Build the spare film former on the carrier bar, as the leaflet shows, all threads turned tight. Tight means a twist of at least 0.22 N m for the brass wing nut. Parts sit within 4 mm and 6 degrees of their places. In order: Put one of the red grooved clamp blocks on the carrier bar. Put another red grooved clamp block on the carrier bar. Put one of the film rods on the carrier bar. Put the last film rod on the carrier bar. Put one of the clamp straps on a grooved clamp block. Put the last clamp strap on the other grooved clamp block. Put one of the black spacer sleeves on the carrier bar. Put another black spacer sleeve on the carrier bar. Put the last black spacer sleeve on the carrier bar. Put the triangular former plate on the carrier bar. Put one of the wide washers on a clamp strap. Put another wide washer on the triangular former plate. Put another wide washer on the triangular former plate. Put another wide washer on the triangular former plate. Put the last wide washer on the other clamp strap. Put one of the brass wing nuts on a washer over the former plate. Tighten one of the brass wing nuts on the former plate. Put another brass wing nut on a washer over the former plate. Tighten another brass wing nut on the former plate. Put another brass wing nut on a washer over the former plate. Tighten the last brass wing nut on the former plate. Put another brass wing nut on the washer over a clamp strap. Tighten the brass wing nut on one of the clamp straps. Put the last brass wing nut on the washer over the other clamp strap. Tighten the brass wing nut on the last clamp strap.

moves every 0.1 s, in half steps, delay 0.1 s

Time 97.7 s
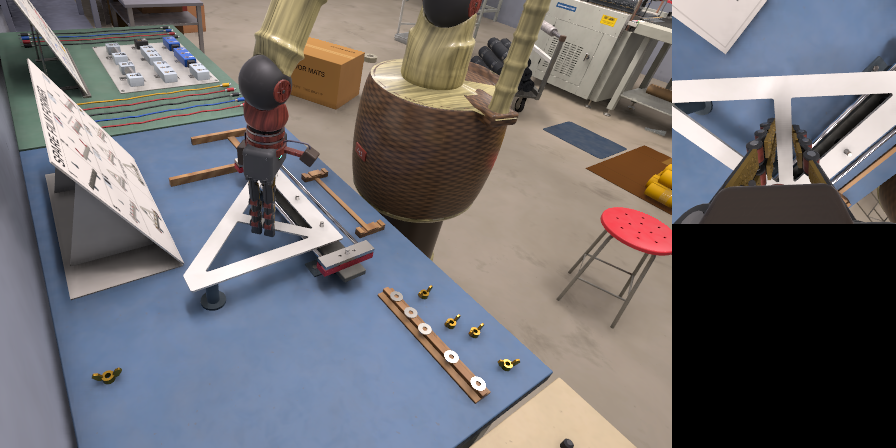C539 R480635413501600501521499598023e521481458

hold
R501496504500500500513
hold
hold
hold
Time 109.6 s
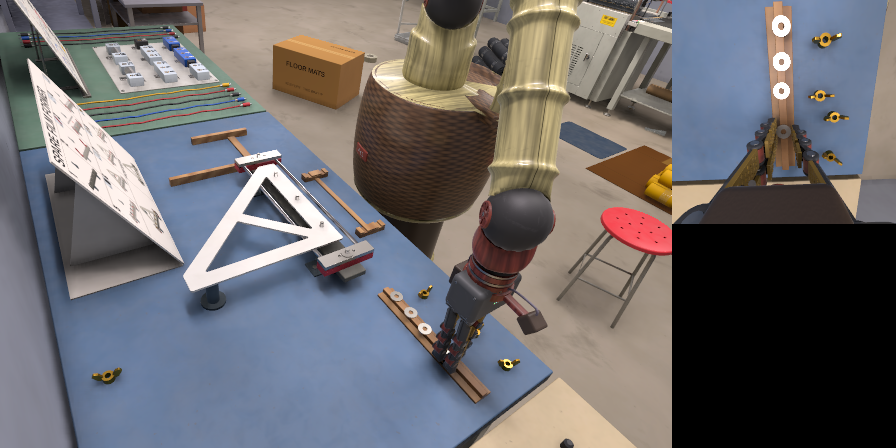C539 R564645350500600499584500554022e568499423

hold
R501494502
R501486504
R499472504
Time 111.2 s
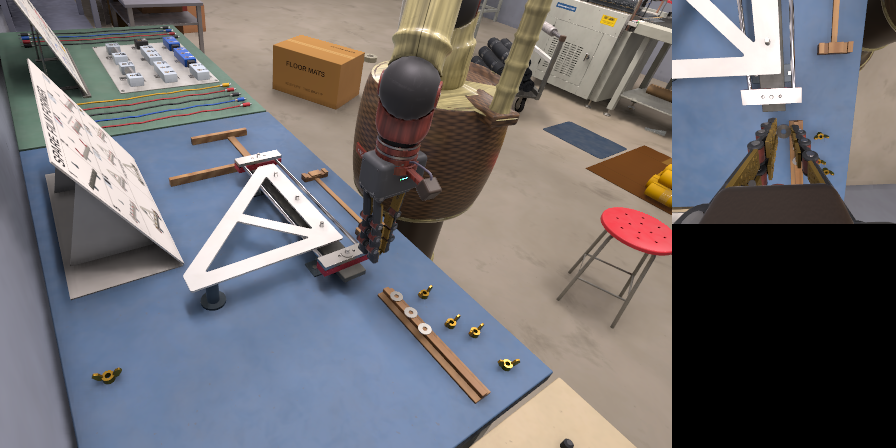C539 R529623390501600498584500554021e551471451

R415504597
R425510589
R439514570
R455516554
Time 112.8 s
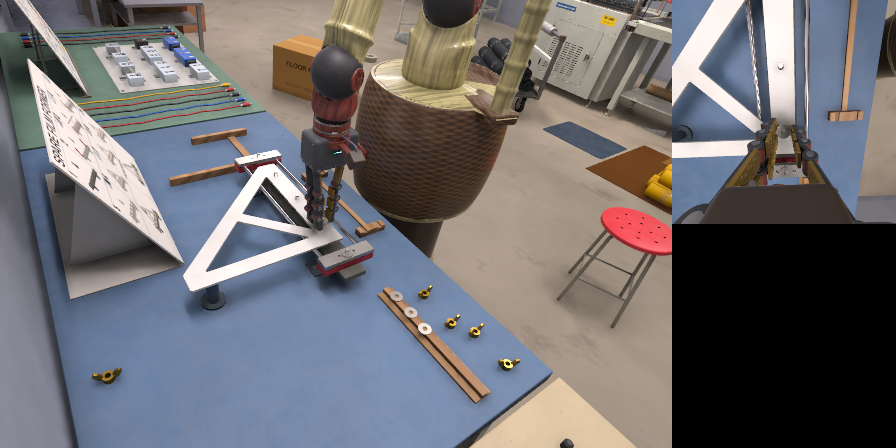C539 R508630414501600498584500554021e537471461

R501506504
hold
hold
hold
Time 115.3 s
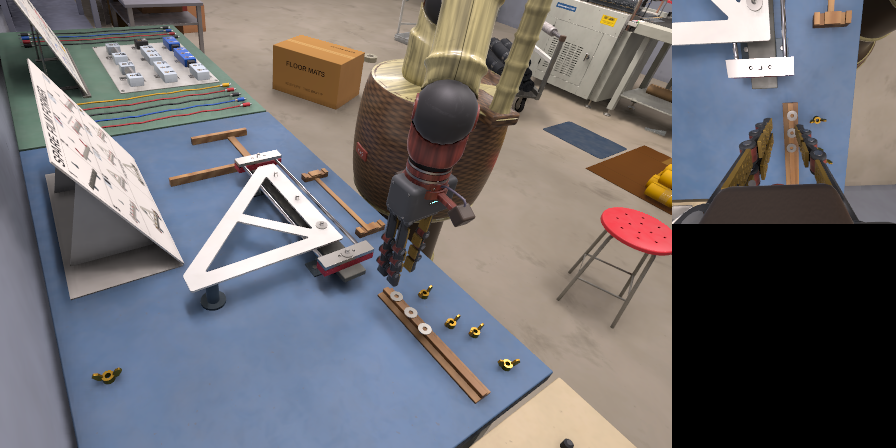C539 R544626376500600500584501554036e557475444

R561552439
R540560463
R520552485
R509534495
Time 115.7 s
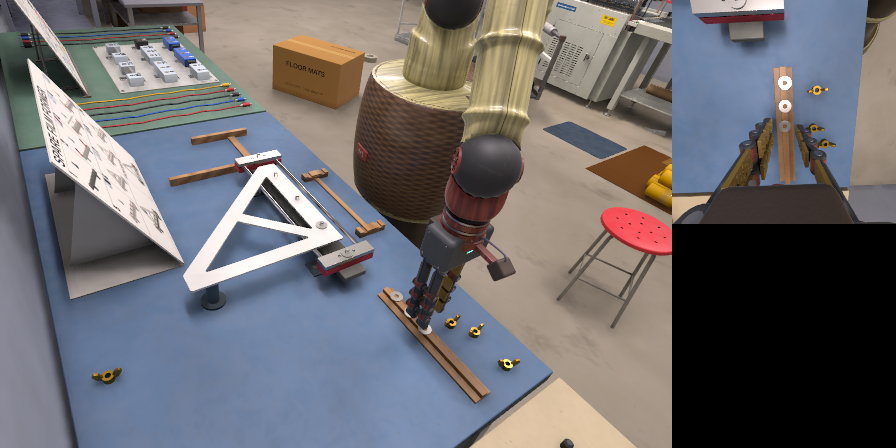C539 R555637364499600501584500554036e563486433

R501516502
hold
hold
hold
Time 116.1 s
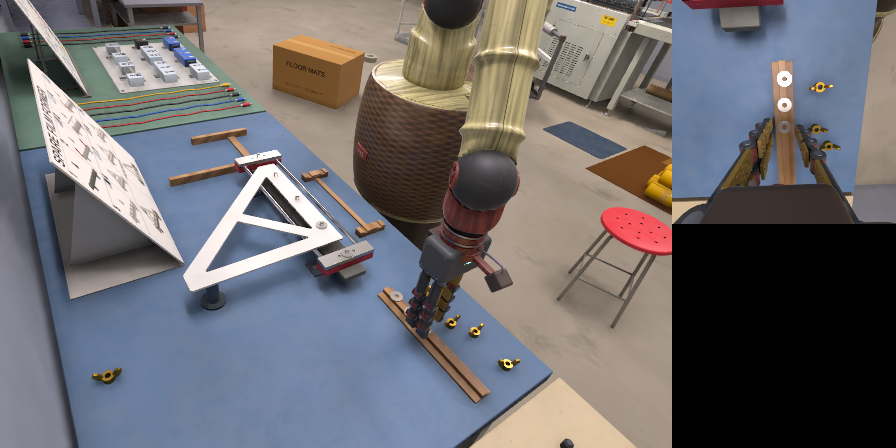C539 R555640364500600500584500554036e563490430

R501508504
R503520503
R502524506
R501518504500500500477
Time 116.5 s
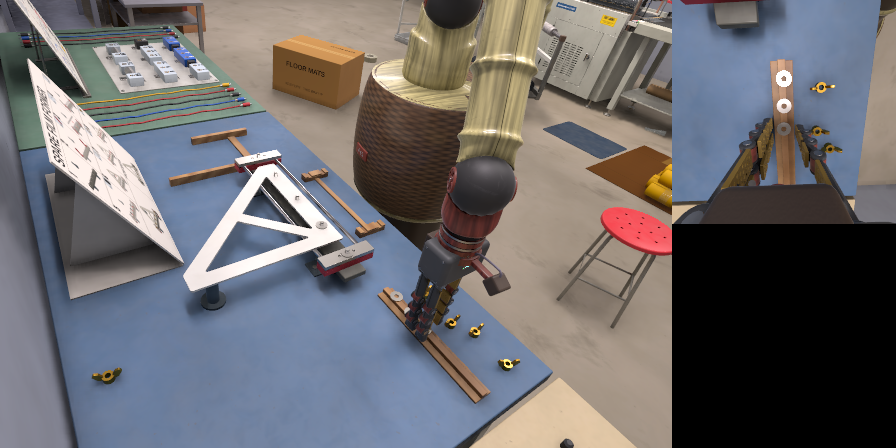C539 R555644364500600500584500554036e563491430

hold
hold
hold
hold
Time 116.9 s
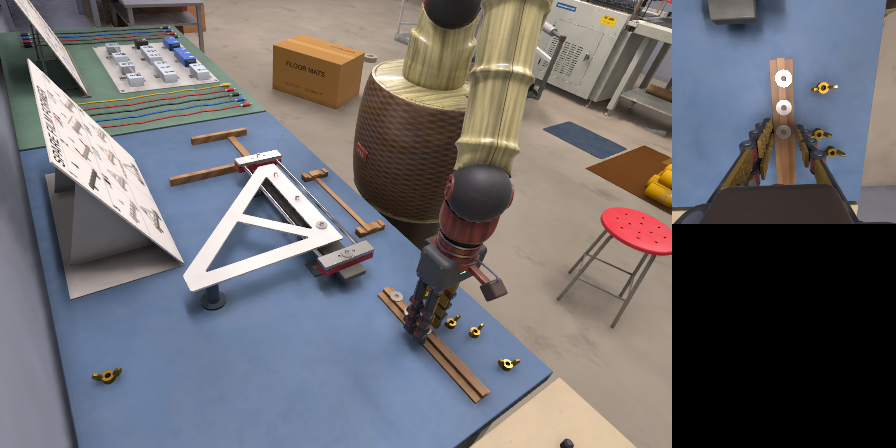C539 R555645364500600500584500554036e563493429

hold
hold
hold
hold
hold
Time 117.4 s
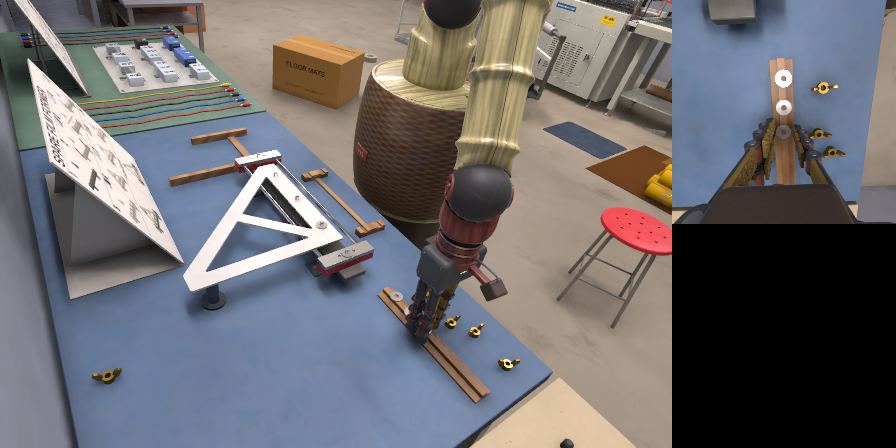C539 R555645364500600500584500554023e563493429

hold
hold
hold
R501488502
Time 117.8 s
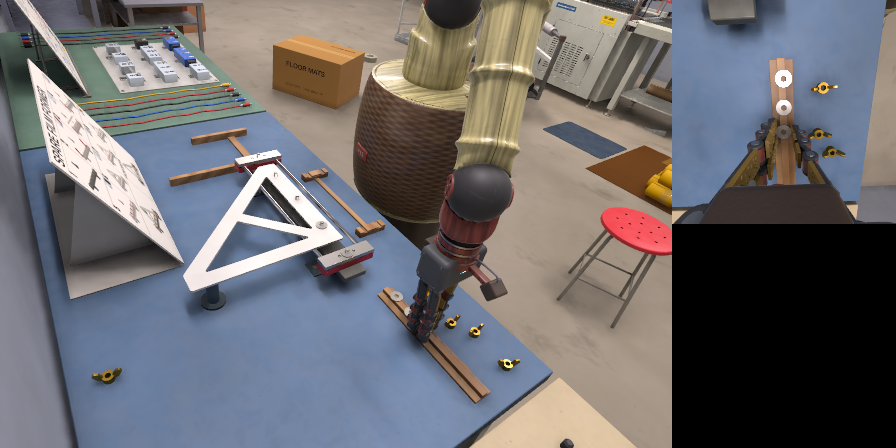C539 R555645364500600500584500554021e563493429

R499474504
R495448510
R486428520
R469416538
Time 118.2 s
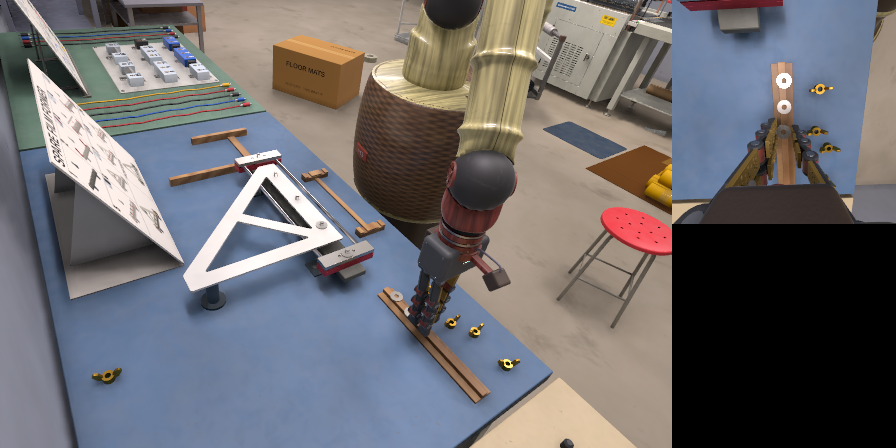C539 R555639365500600499584501554021e563490431

R453418559
R436436577
R425456589
R417476597
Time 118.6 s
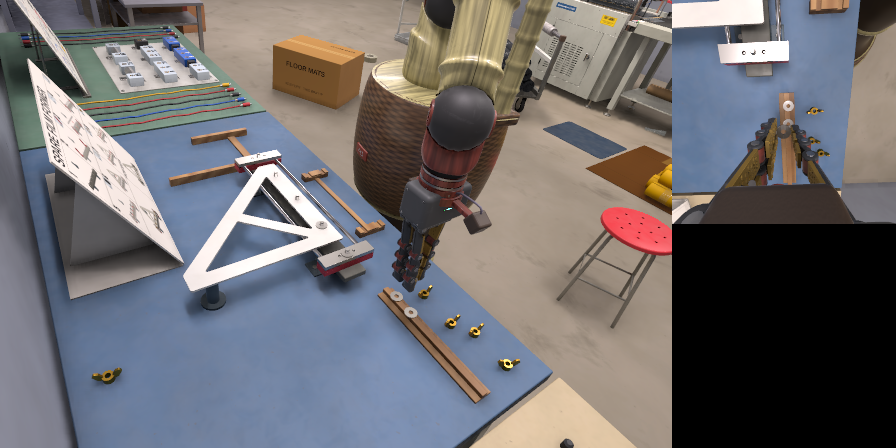C539 R544625377500600499584501554021e559476442

R414486600
R413494602
R413496604
R413498604
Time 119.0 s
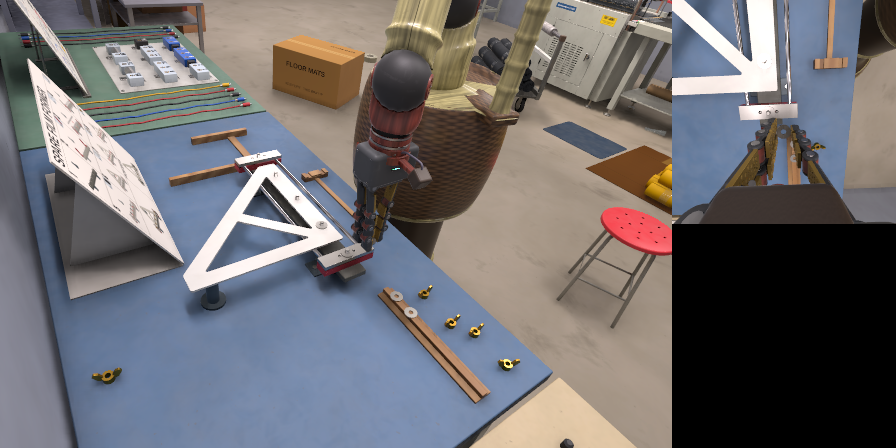C539 R527623397500600499584500554021e550469454

R413500604
R413500602
R416502601
R420504593
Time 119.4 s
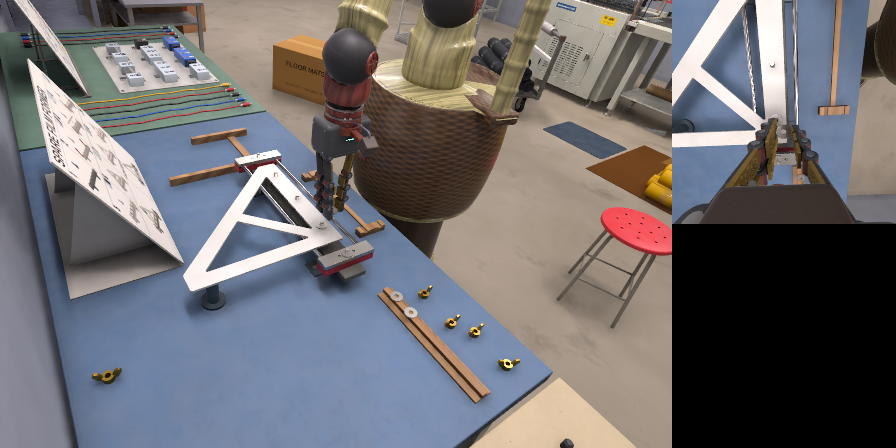C539 R510623417500600499584500554021e541466464

R430510584
R443514568
R460518550
R476516529
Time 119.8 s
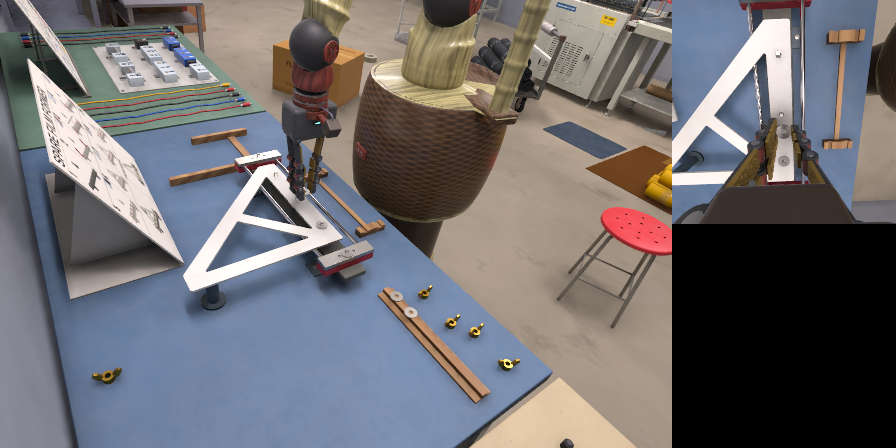C539 R496626432500600499584500554021e533466472

R489512517
hold
R499500504500500500500
hold
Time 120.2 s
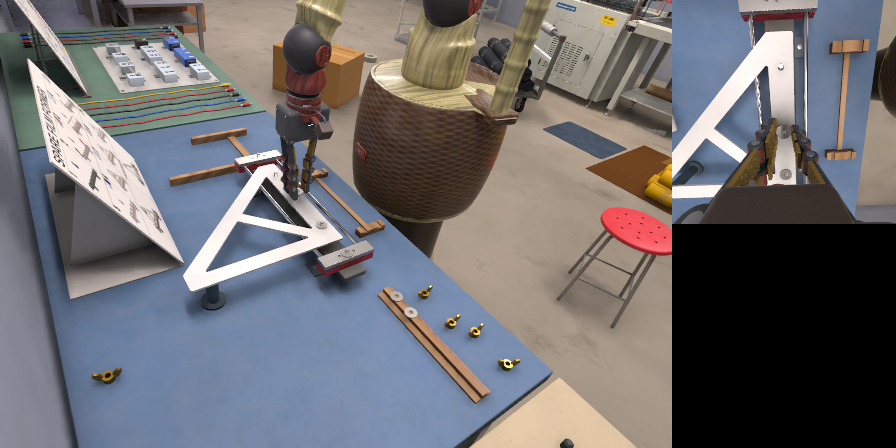C539 R494628435500600500584500554021e530468472

hold
hold
R501500504497500499500
R501504504495500498500
R502506506
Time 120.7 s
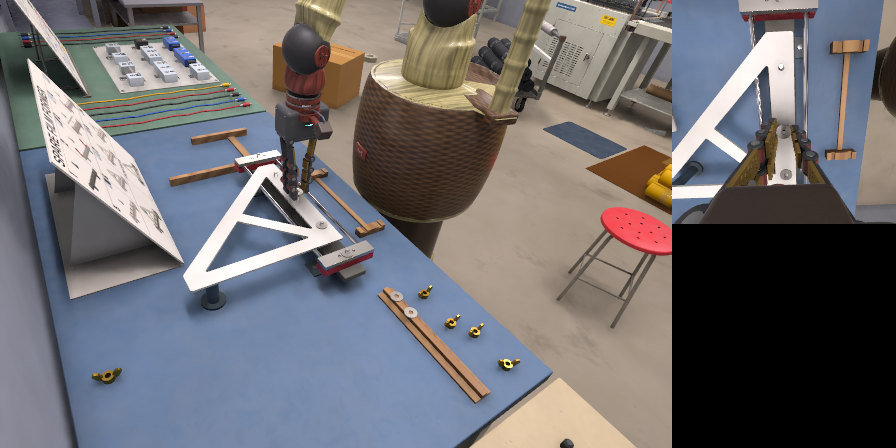C539 R494628435500600499584500554021e530468472

R501506504
R501506502
R501506502
hold
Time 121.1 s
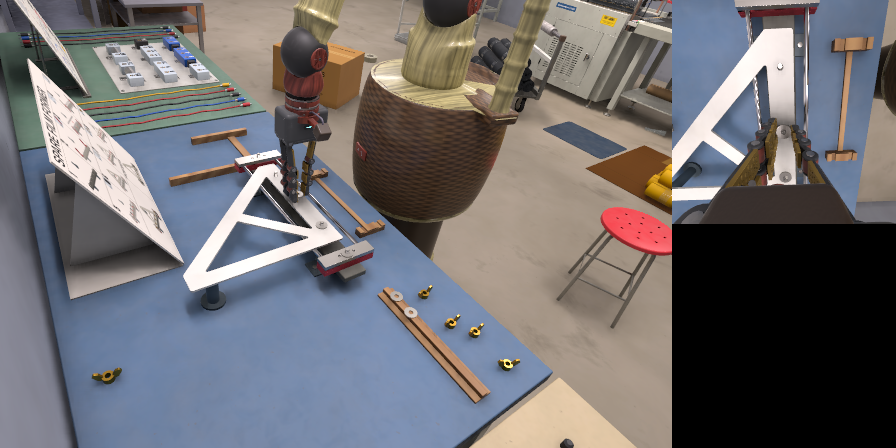C539 R494630435501600498584500554021e529469472

hold
hold
R501500502
R501504502500500500511
hold
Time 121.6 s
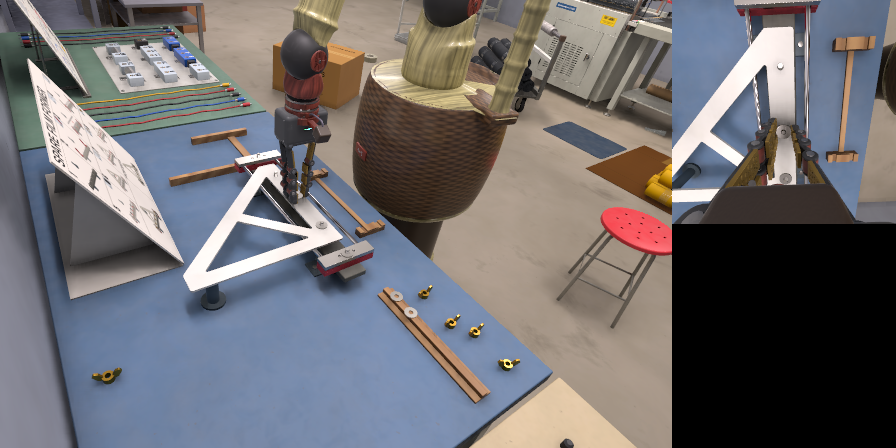C539 R494631435501600498584501554021e528470471

hold
hold
hold
hold
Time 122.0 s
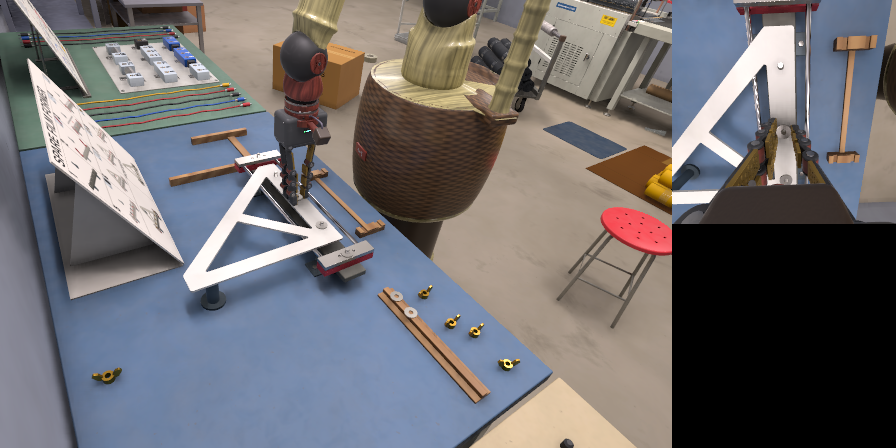C539 R494632435501600498584500554022e528470471

hold
hold
R503496501500500500504
R508482497
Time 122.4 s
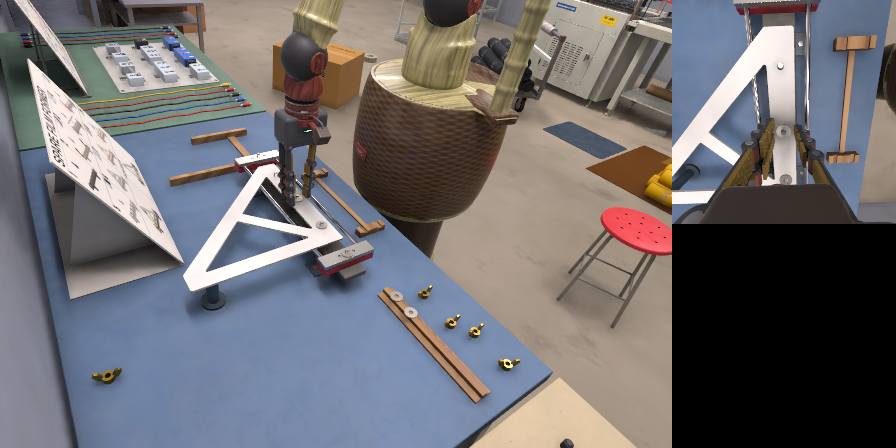C539 R494632435501600498584500554032e528470471

R514466487
R539462459
R566468433
R586482413
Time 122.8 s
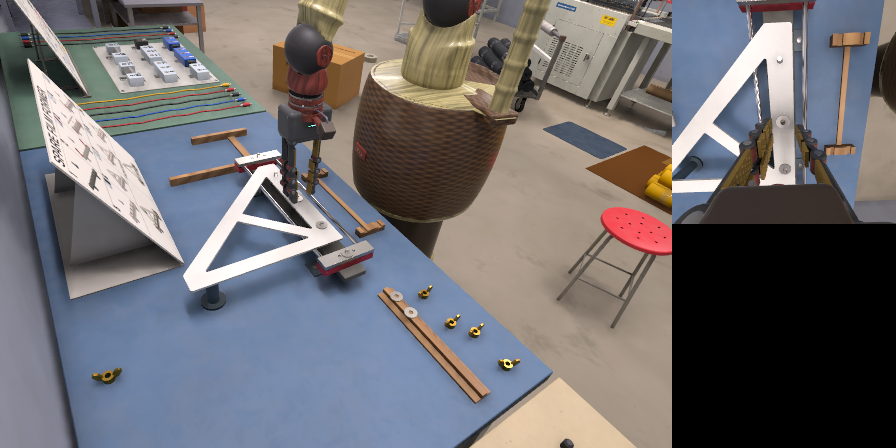C539 R497627432501600498584501554036e532467471

R590490405500500500500
R589496403
R589496403
R590496405499500498500
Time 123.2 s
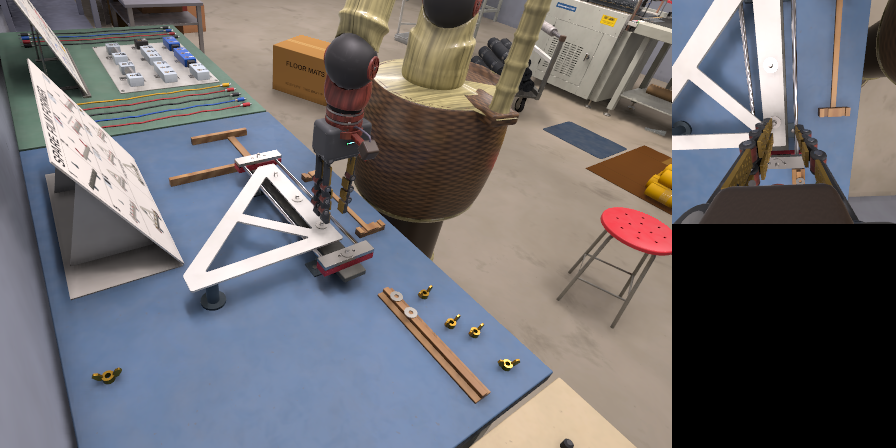C539 R514625413500600499584501554036e542467462

R592498405
R591500403
R590504405
R587518409500500500500
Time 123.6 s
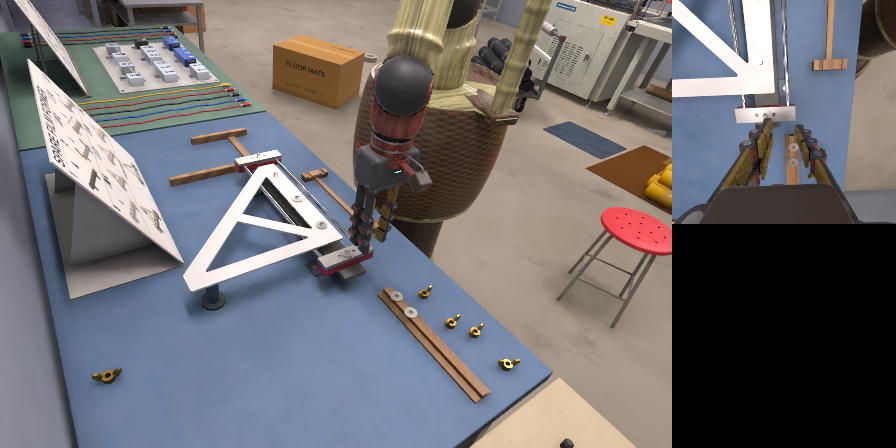C539 R532625393500600499584501554036e552471452

R581534415
R564554435
R543562458
R521552480
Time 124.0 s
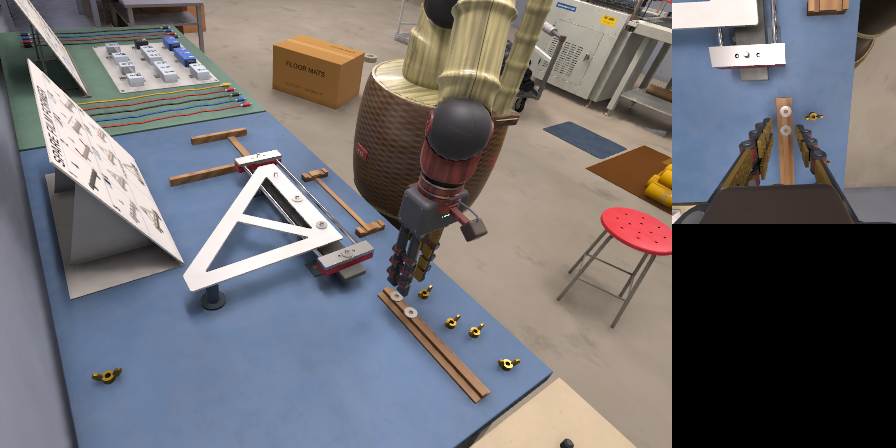C539 R548632375499600500584500554036e560480439

R506536494
R501516502
hold
hold
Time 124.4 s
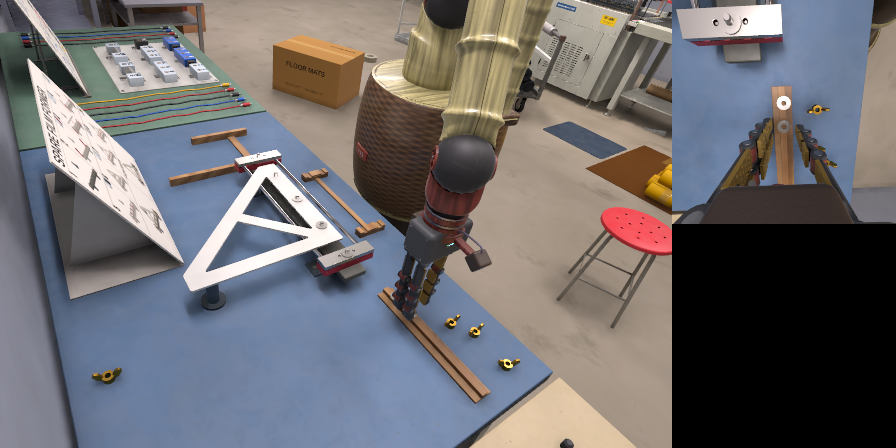C539 R550640373500600500584500554036e560486434

R501510502
R501522502
R501526502
R501518502500500500477
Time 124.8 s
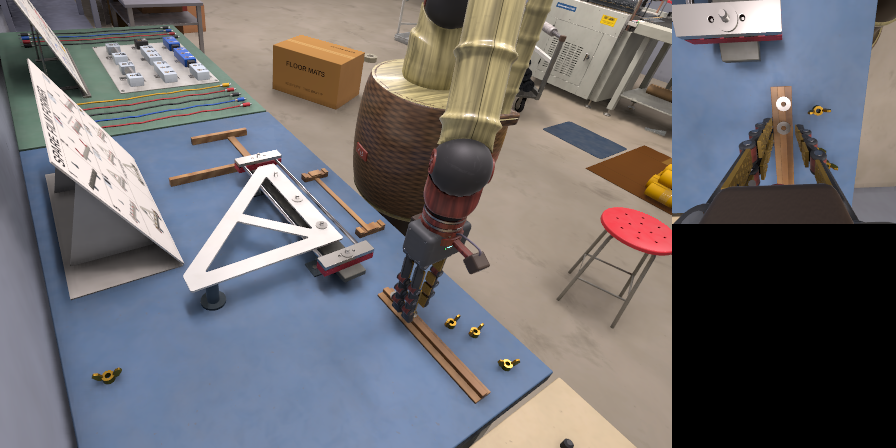C539 R550643373500600500584500554036e560488433

R501506502
R501500504
hold
hold
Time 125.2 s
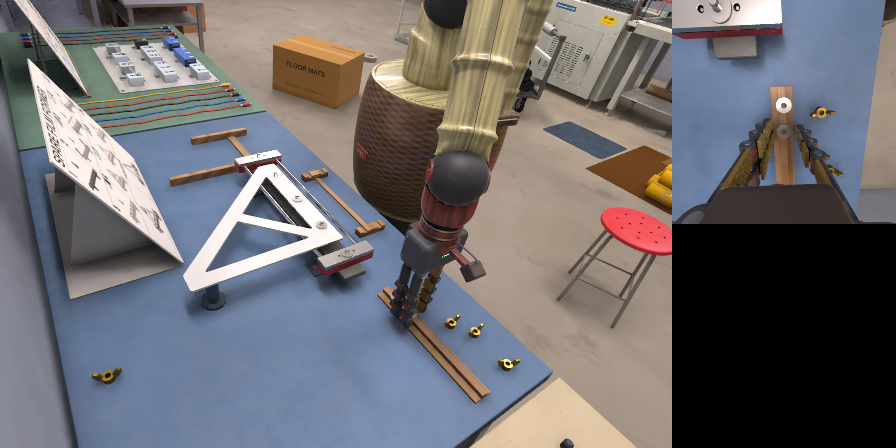C539 R550645372500600500584500554036e560490432

hold
hold
hold
hold
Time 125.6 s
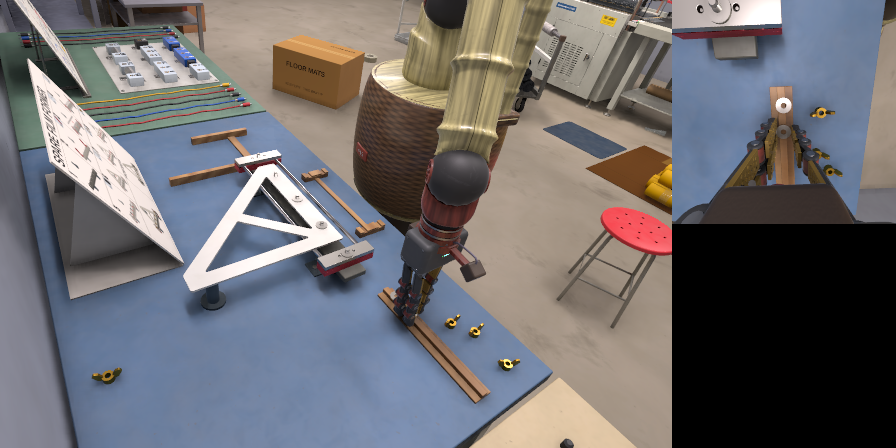C539 R550646372500600500584500554022e560490432

hold
R501494502
R501486502
R499474504
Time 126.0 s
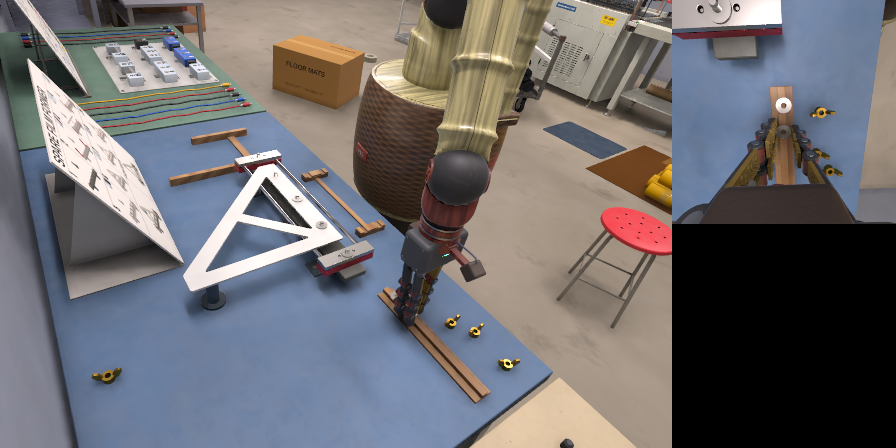C539 R550645372500600500584500554021e560490432

R495450510
R486428522
R469414540
R451418559
